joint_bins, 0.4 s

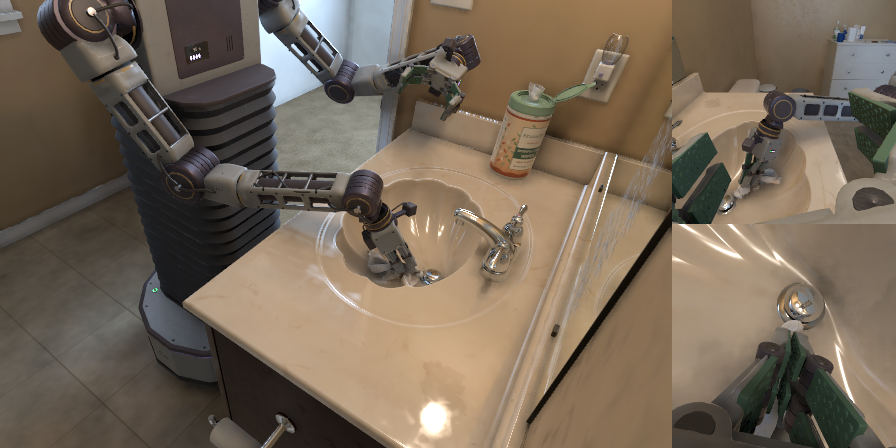R joints 24 -9 -14 76 10 -74 154, 684 1 783, 37 33 -86, 66 -75 0, 2. L joints 28 30 -4 93 -71 91 -45, 583 191 1095, 0 -98 -21, -96 -6 28, 112. Torso joints 363. Camera 923 -693 1454, -41 66 -62, 83 56 5

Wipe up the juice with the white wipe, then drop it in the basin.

128 128 128 128 128 128 128 97 128 128 128 128 128 128 128 255 128
